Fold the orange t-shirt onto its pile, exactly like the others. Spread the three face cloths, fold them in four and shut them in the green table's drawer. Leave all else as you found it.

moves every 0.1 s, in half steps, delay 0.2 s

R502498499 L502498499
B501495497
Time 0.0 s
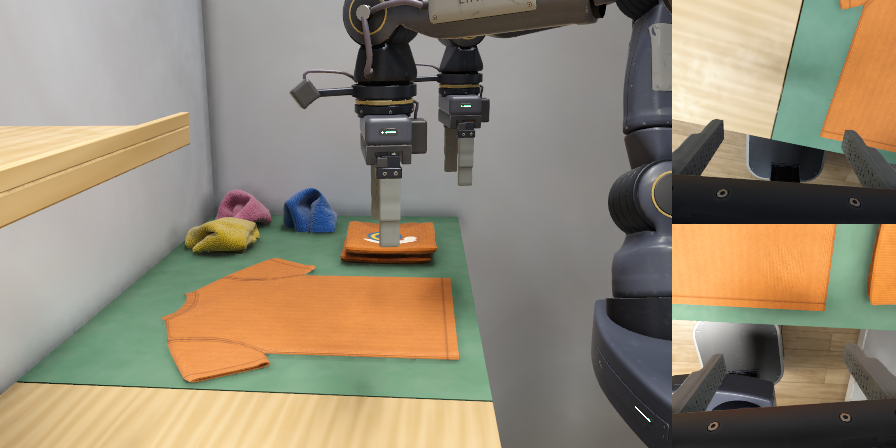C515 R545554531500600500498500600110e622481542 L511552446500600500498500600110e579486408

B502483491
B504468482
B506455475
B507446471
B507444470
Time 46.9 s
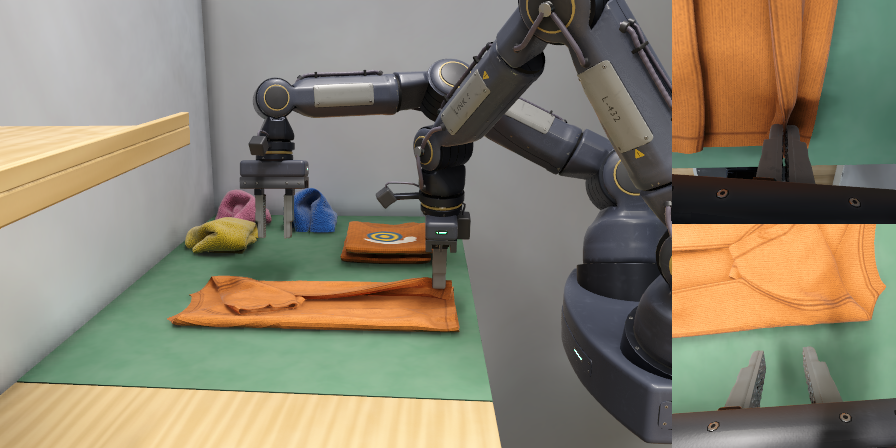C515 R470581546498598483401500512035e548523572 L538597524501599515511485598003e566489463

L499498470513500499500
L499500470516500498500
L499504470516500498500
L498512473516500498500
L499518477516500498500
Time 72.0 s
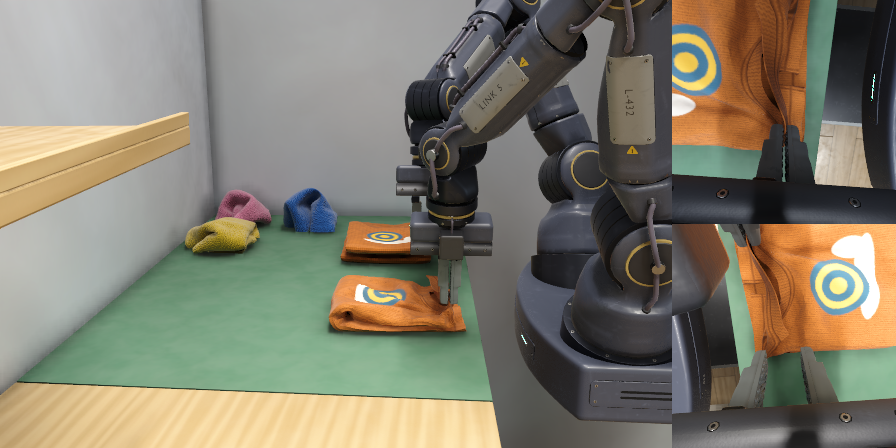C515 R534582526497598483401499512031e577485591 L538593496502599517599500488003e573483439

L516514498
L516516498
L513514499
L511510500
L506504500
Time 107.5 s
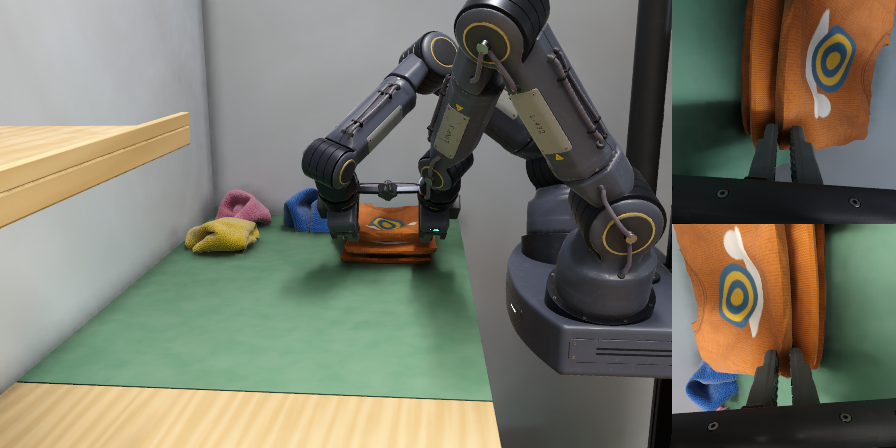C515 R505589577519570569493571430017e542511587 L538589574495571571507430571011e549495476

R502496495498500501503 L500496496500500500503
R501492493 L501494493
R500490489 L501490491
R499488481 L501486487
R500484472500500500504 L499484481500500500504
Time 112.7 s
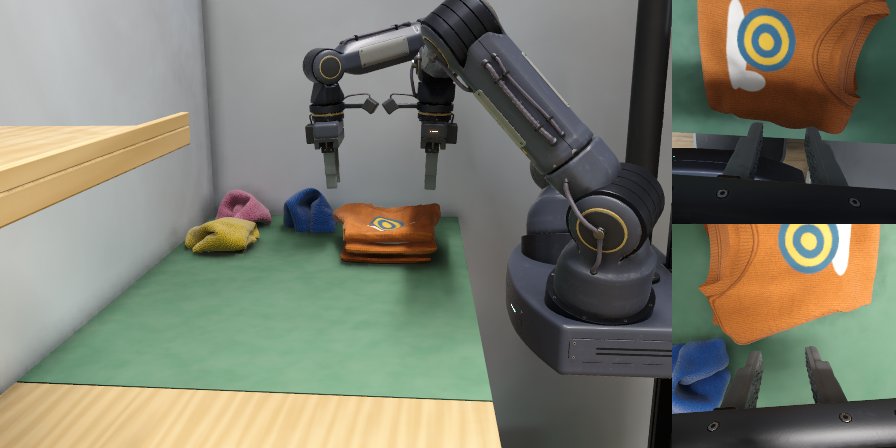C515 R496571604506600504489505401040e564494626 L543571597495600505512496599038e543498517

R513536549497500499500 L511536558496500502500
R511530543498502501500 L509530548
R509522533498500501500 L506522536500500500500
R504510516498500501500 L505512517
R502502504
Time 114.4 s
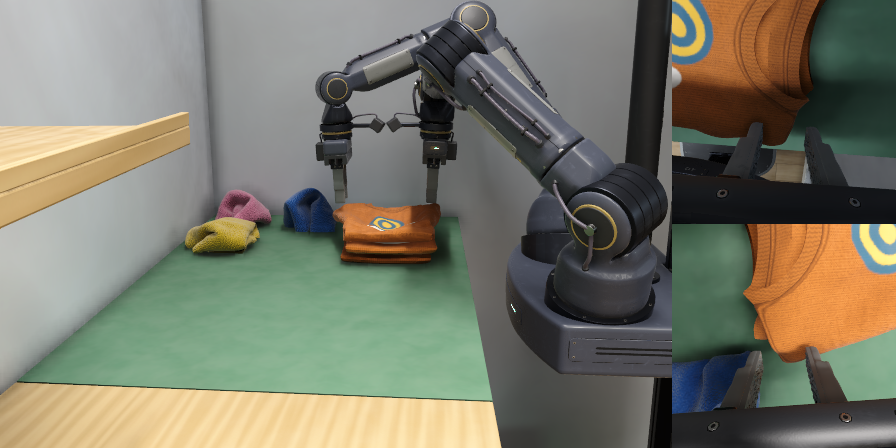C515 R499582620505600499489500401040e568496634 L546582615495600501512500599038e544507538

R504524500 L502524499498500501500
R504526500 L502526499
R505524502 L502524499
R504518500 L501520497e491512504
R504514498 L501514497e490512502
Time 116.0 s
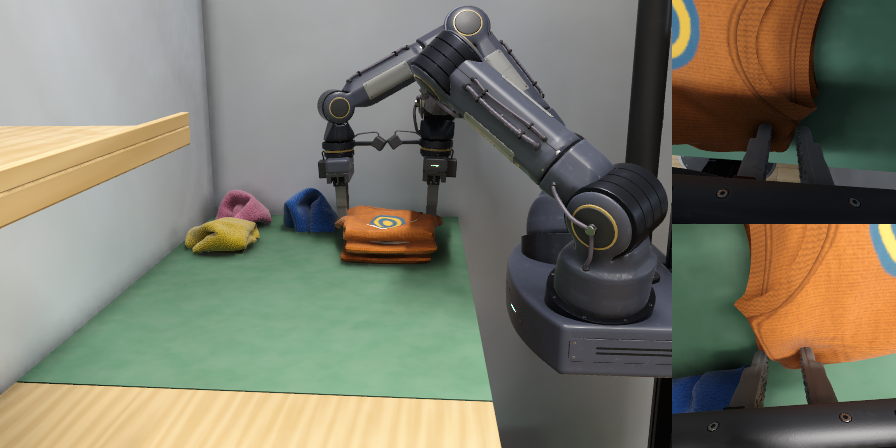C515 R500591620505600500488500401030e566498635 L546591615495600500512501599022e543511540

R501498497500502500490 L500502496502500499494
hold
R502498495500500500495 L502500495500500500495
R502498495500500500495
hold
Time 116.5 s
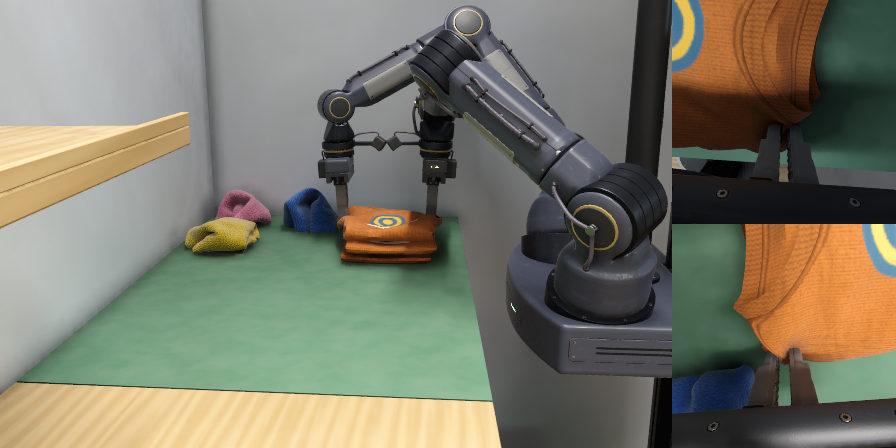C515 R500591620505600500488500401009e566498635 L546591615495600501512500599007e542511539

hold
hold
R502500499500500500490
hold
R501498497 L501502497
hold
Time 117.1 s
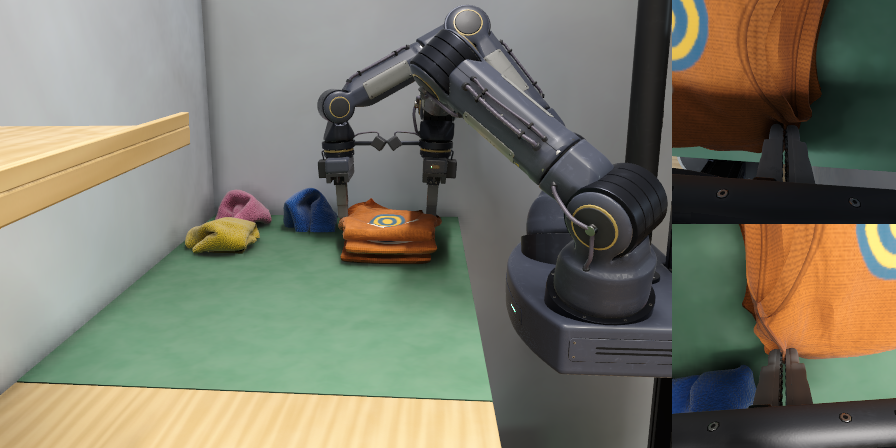C515 R500591620505600499488500401003e566498635 L546591615495600501512500599002e542511539

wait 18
R501496497 L501498497
R501486493 L503486490
R500472485 L502470484
R500458478 L502458478
R498452475 L501450476
R500452472500498500500 L500450474
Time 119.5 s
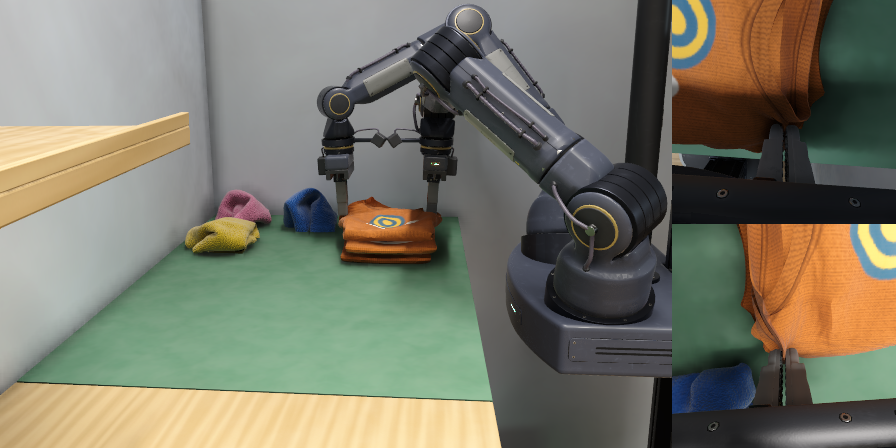C515 R500588618505600499488500401003e567497634 L546588613495600501512500599002e542509537

R500452472 L500452472
R497454471 L499454470
R498458468 L498456468
R498460468 L498458468e500486468
R497458467 L497458467
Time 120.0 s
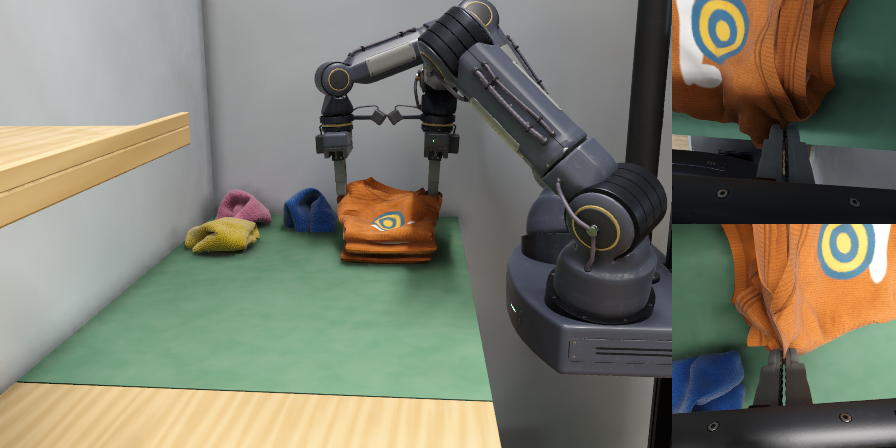C515 R499576612505600499488500401003e569494631 L546576606495600501512500599002e544502529

R497460465 L497460465
R498460462 L498462464
R498464462 L498464462
R498466462 L498466462
R497468460 L497468460
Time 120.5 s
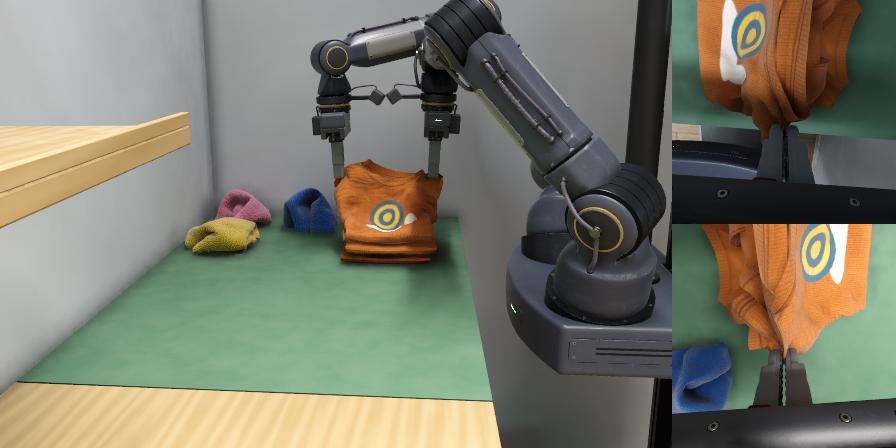C515 R498565603505600499488500401003e568492628 L545565598495600501512500599002e545497520

R499472460 L496472458
R497472456 L495472457
R496472454 L497472456
R496472452 L496472454e506488457
R496474452 L498474451
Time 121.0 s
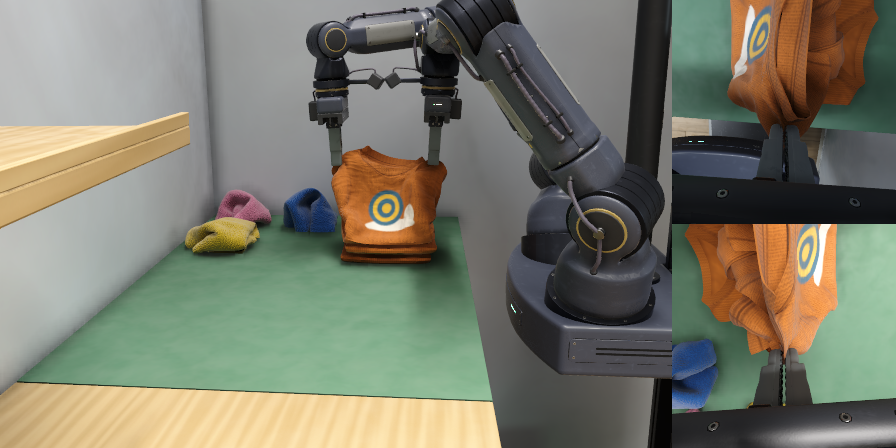C515 R497558593505600500488500401003e566492623 L543557587495600501512500599002e548492509

R496478452 L496478452
R496482452 L496482452
R496488454 L496488452
R496492454 L496494454
R496502454 L496502454
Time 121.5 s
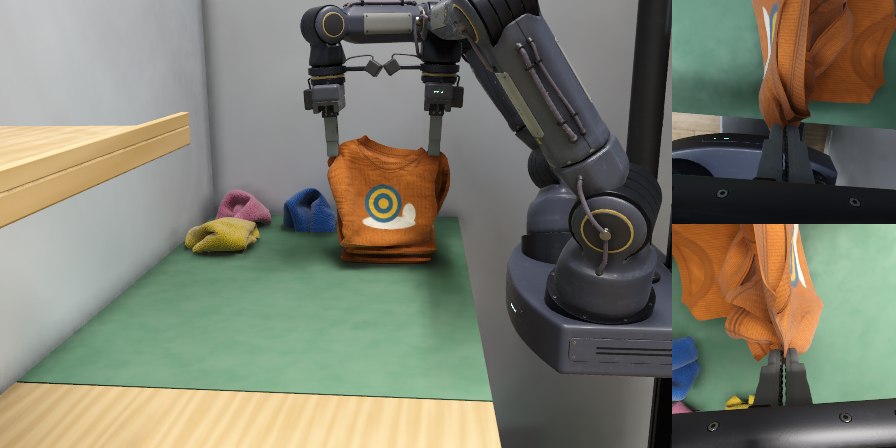C515 R496552580505600500488500401003e562492617 L542551575495600501512500599002e552489497

R497510456 L496508454
R497518456 L497516456
R497522456 L497524456
R497528456 L498530458e512502467
R496532458 L498532458
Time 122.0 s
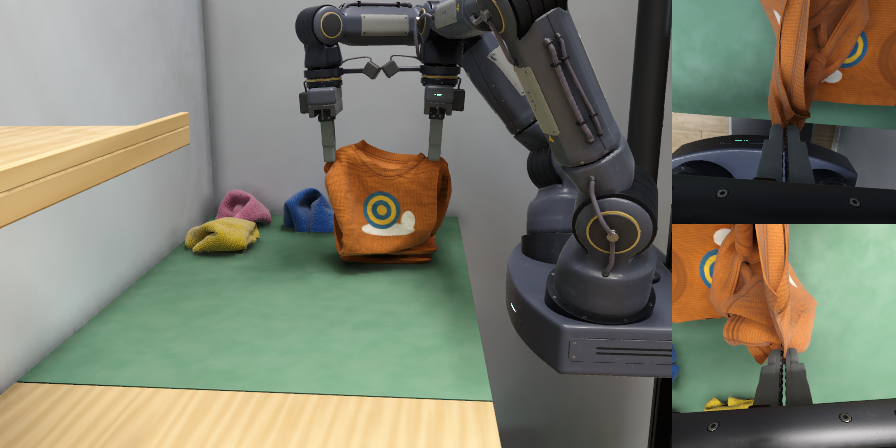C515 R494553568505600500488500401003e557494610 L540553563495600501512500599002e558487486

R496534458 L496534458
R497534460 L498532462
R498534464 L498532464
R499534466 L499534466
R499534470 L498534468
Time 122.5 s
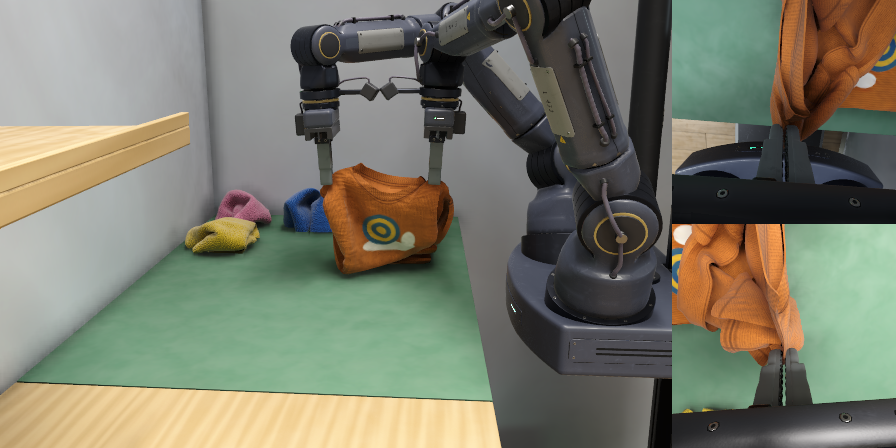C515 R493562557505600500488500401003e552498604 L539561552495600501512500599002e562486478

R497536471 L497536471
R499540470 L499540470
R499540470 L499540470
R500540472 L500540472
R498540473 L498542473
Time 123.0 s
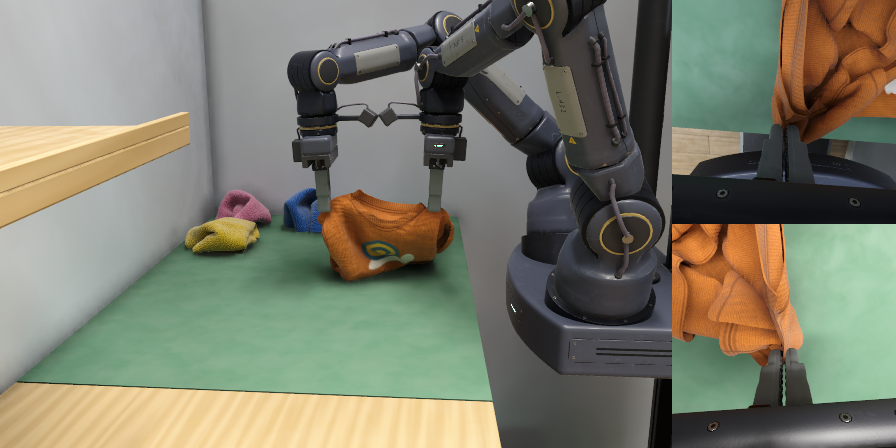C515 R492572548505600500488500401003e548502599 L538572543495600501512500599002e566486474

R498540473 L498540473
R498540473 L500540472
R499544470 L499544470e487508490
R498548468 L499548470e483512490
R498550468 L498548468
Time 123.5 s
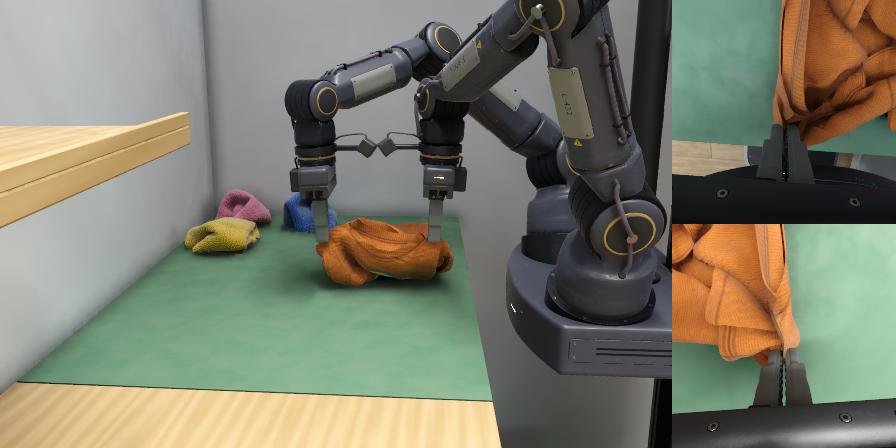C515 R491583541505600500488500401003e544507594 L537583536495600501512500599002e566487472

R498544473 L500544472
R500536478 L499536477
R500526483 L500526483
R501514491 L501514491
R501504497
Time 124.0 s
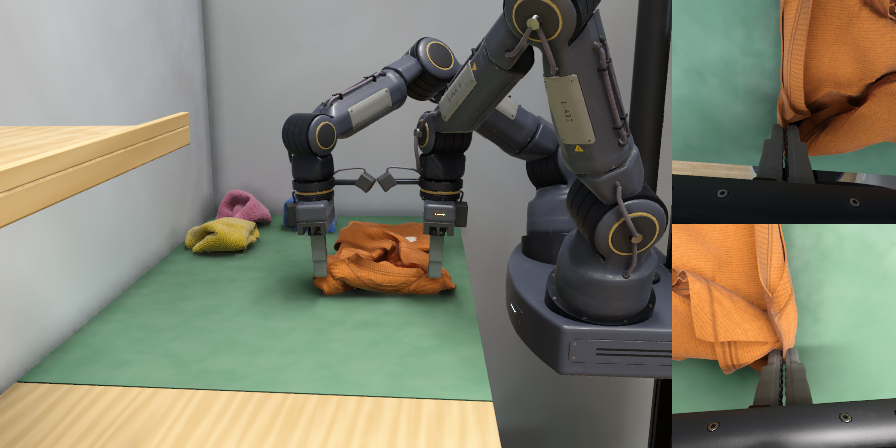C515 R490595533505600500488500401003e539514587 L536595528495600501512500599002e562489469

hold
L503498501
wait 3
R502498504 L502500504
hold
hold
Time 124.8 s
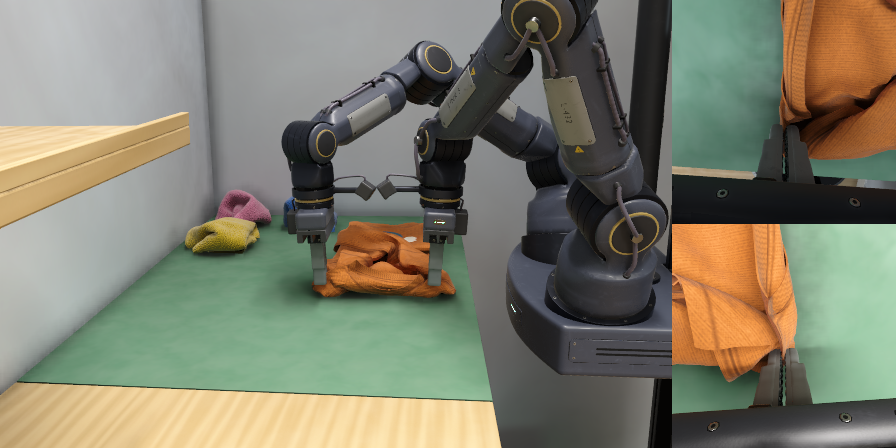C515 R490597532505600500488500401003e539515586 L536597527495600501512500599002e562490469

hold
R502480499500502500500 L502480499
R502460499 L502460495500502500500
R504444498500504500500 L501446493
R502440499500504500500 L501440493500504500500
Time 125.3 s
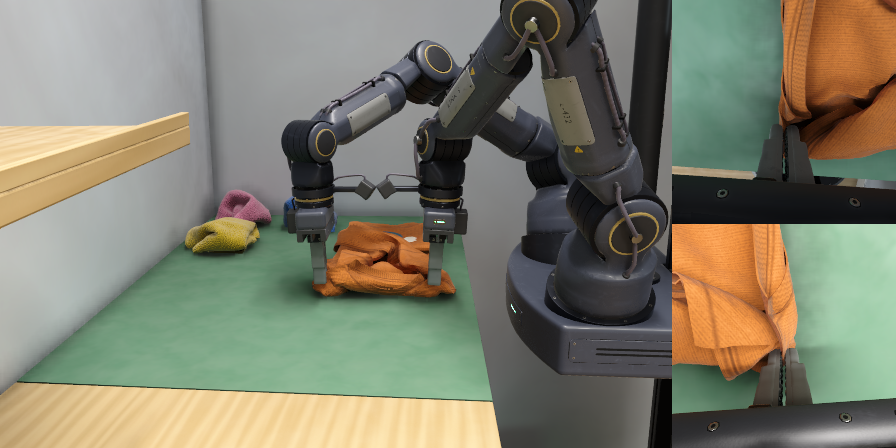C515 R490596532505600500488500401003e539515586 L536596527495600501512500599002e563489469

R502440499500504500500 L499440492498504501500
R503442501500506500500 L500444489498506501500
R503446503500510500500 L498448486500510500500
R504450505500514500500 L500450483500514500500
R507450508500518500500 L495450478500518500500
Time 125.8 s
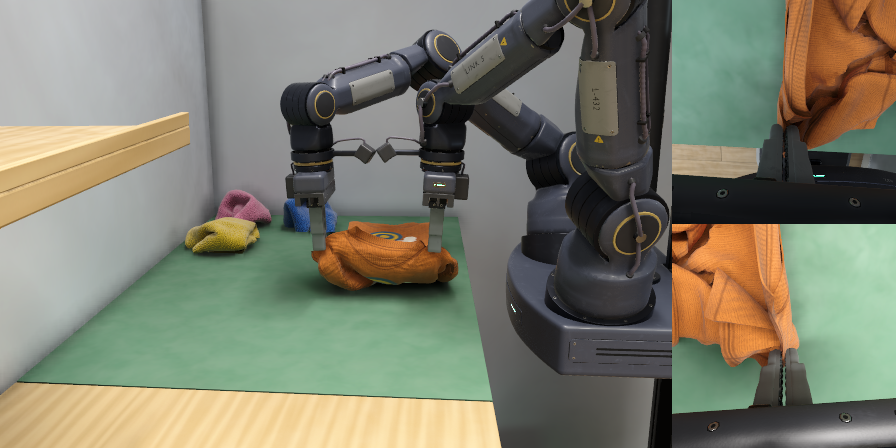C515 R490581532505600499484500401003e543510586 L536581524494600501515500599002e578484468

R511452511500522500500 L497452476499522498500
R512452513500526500500 L495452472499524498500
R512454514500528500500 L494454470498528501500
R515454516500530500500 L494456468498530501500
R515456516500532500500 L494458470500532500500
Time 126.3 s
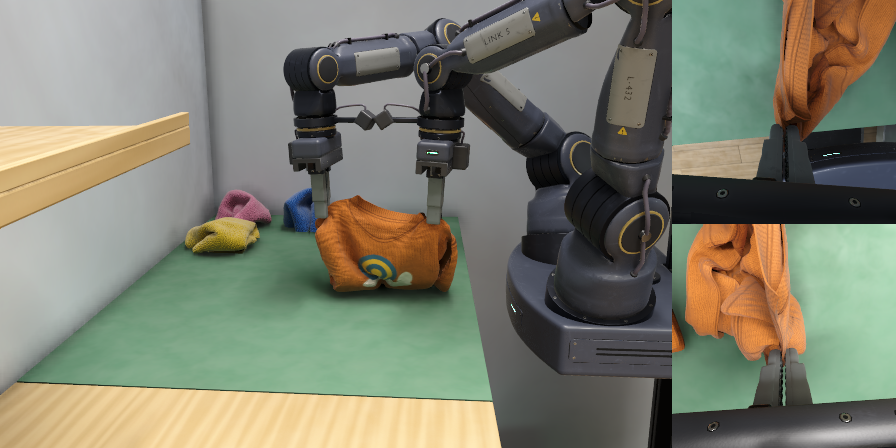C515 R492568534505600498467500406003e546505587 L534568518495600502532500595002e593481470

R515460516500530500500 L492460471500532500500
R516462513500530500500 L493462473500532500500
R517464510500530500500 L495464476500530500500
R517466510500528500500 L494468479498528501500
R516468508500528500500 L493470483498528501500
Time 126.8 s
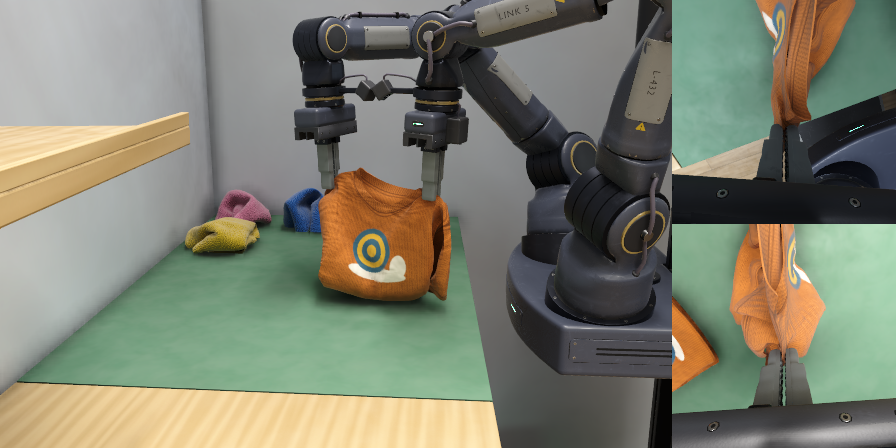C515 R495557537504600497442500418003e552499590 L532557510496600503558500582002e602480473

R518470508500528500500 L491470484500528500500
R520470507500528500500 L490470485500528500500
R522470506500530500500 L486470486500530500500
R524470505500530500500 L484472487498532501500
R526472507500532500500 L483474485498532501500
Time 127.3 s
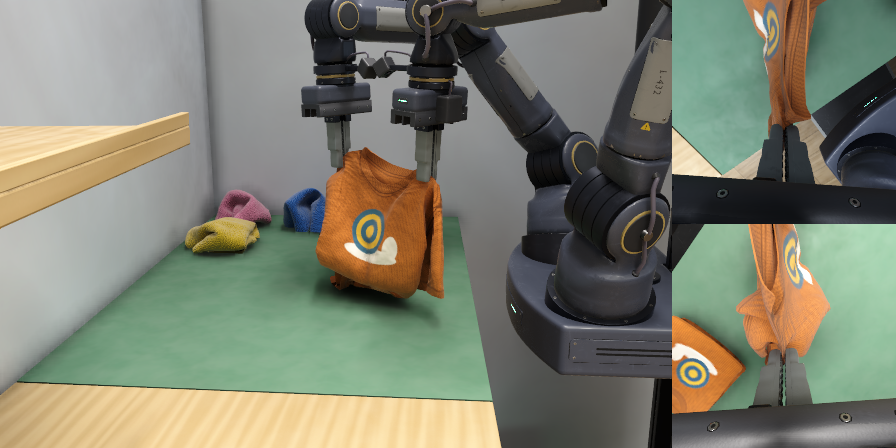C515 R499549539503600496423500436003e557494592 L530549505497600504577500564002e603480473

R526472507500532500500 L484474487500530500500
R528472506500532500500 L482472488500532500500
R529474503500532500500 L480474489500532500500
R528476506500530500500 L478476489500530500500
R528476504499530498500 L479476491500530500500
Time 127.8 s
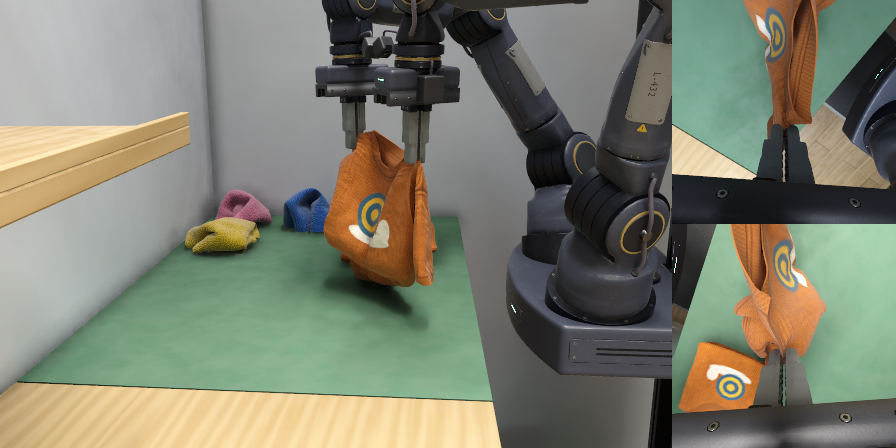C515 R506542540502600495408500461003e564489595 L525542501498600505592500539002e599481471

R528476504499530498500 L481476490498530501500
R526478505502528499500 L482478492498528501500
R525480503500526500500 L482482492500524500500
R525482503500524500500 L484482493500524500500
R523482504500522500500 L484484493501522502500
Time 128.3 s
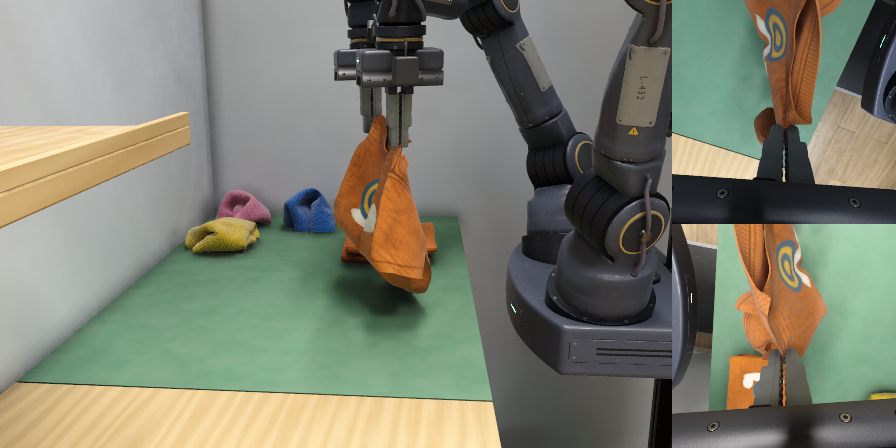C515 R512536541501600495401500488003e570486596 L519536498500600505599500512002e593481470

R520484503500518500500 L488484496501520502500
R519486503500516500500 L490488496500516500500
R514490503500514500500 L492488497500514500500
R512492502500510500500 L495490498500510500500
R507494501500506500500 L497494499498506501500
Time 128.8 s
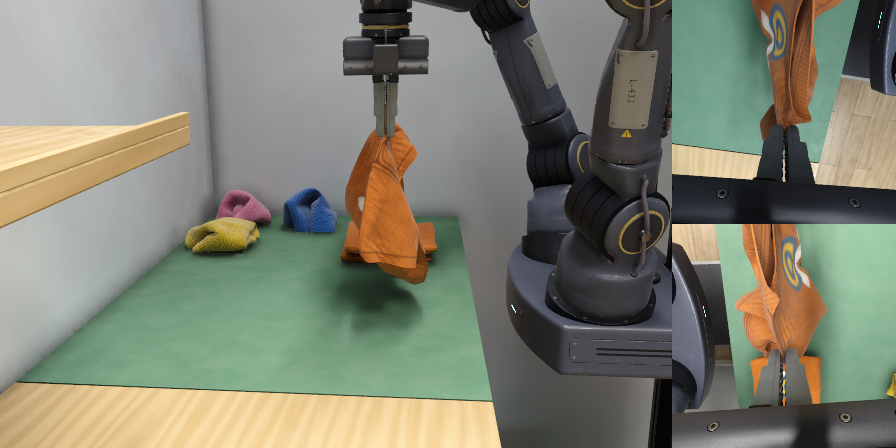C515 R518532542500600495400500507003e575483598 L514532496500600506600500493002e588482468

hold
hold
hold
R503496501 L503496501
R503490501e504490498 L503490501e498494496
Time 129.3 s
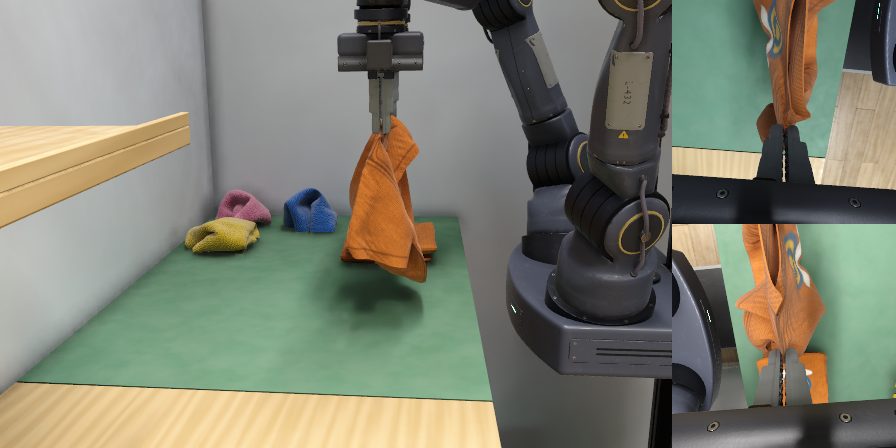C515 R519531542500600495401500512003e576483598 L513531496501600505599500488002e586482468

R503480501e504478498 L503480501e498482496
R503468501e502466499 L503468501e499468498
R503458501e500460500 L503458501e497460499
R503448501e500456500 L503448501e497458499
R503444501e499456498 L503442501e497458499
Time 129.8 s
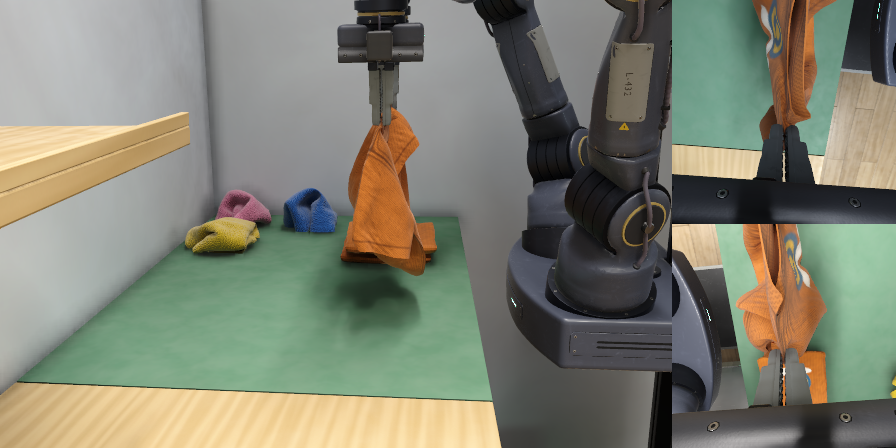C515 R519527542500600495401500512003e576479597 L513527496501600505599500488002e586479468

R501450502e500458500 L503448501e498458501
R501456502e500458500 L503456501e498458501
R503456503e500458500 L503458501e498458501
R503458503e501458502 L503458501e497458499
R503458501e501458502 L503458503e497458499
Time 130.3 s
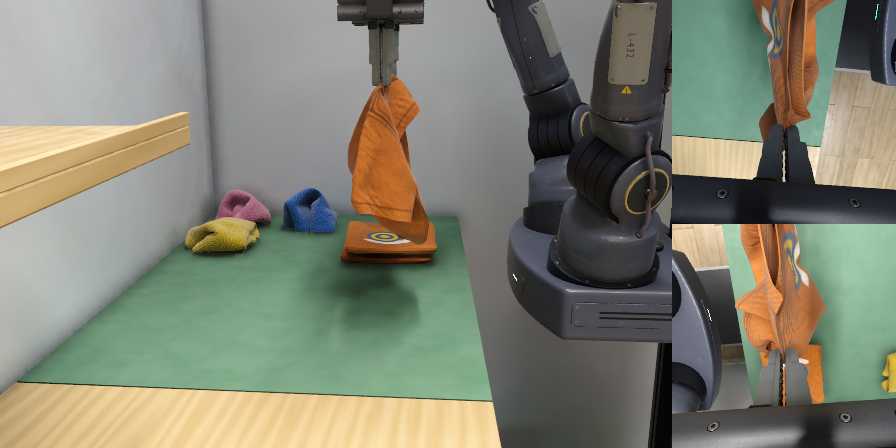C515 R519514542500600495401500512003e576468597 L513514496501600505599500488002e586467468

R503456501e500458500 L503458501e498458501
R503456501e500458500 L503456501e498458501
R503454501e500456500 L503454501e498456501
R503458501e500458500 L503458501e497458499
R503458501e500458500 L501456502e497458499
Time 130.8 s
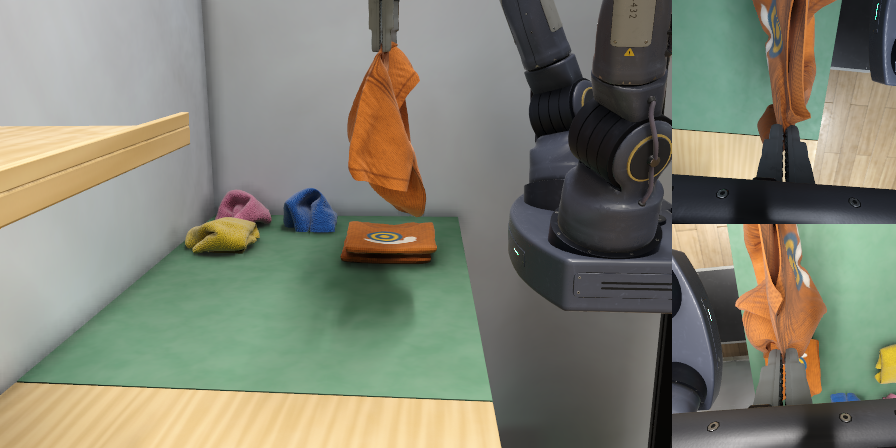C515 R519503542500600495401500512003e576456597 L513503496501600505599500488002e586456468

R503458501e501458502 L503456501e498458501
R503456503e501458502 L503456503e500458500
R503454503e500458500 L503456503e500458500
R503460501e500460500 L503460501e497460499
R503468501e499458503 L503466501e500458500
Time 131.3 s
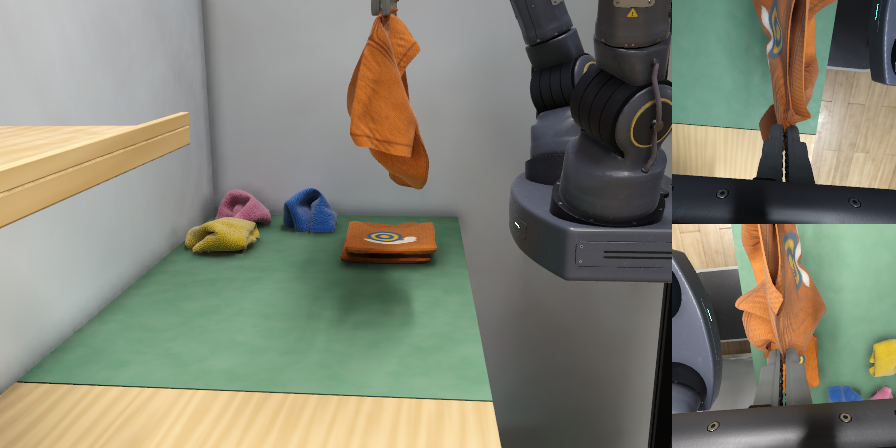C515 R519491542500600495401500512003e576445597 L513491496501600505599500488002e586444468

R503480501e499470503 L503480501e500470500
hold
hold
L503498501
hold
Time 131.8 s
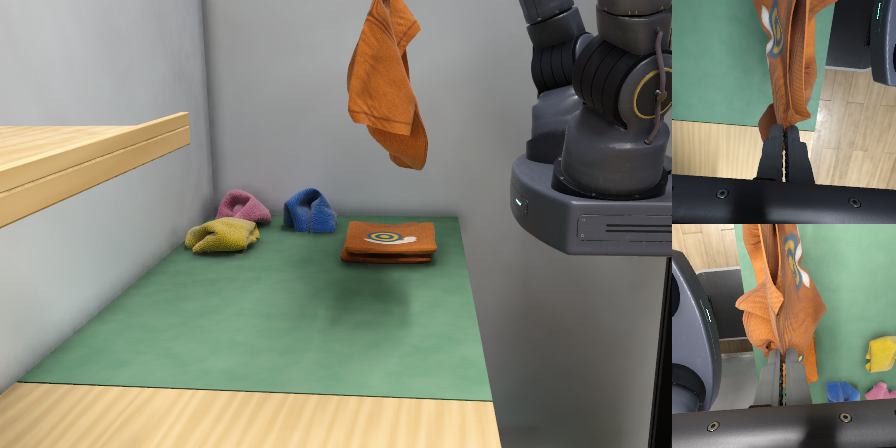C515 R519485542500600495401500512003e576436597 L513485496501600505599500489002e586436468

hold
hold
hold
hold
hold
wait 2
